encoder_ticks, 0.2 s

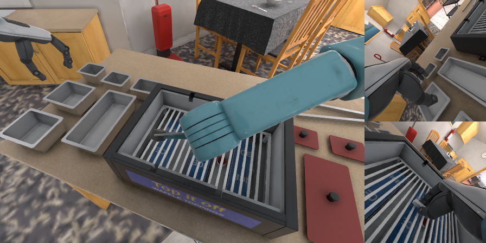R joints 110 16 -107 126 59 -98 132, 434 -59 65, 1 0 -100, 94 -35 1, 5, tips 15 36 124, 21 56 126, 5 57 126. L joints 70 44 -18 84 68 -96 -18, 596 350 185, 0 0 -100, -82 58 0, 57, tips 15 -11 124, 21 -83 126, 4 -83 126. Torso joints 220. Base. Head 0 50. Camera 182 0 457, 64 0 -77, 0 -100 0
3302,2233,828,3483,2724,935,3548,5,15,36,124,21,56,126,5,57,126,2844,2550,1844,3005,2822,957,1845,57,15,-11,124,21,-83,126,4,-83,126,220,0,0,2048,2049,2618

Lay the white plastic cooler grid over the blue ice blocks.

3291,2228,816,3479,2708,937,3554,0,16,50,119,20,46,122,4,51,123,2843,2549,1844,3005,2821,958,1845,58,15,-11,124,21,-82,126,4,-83,126,221,0,0,2048,2051,2617
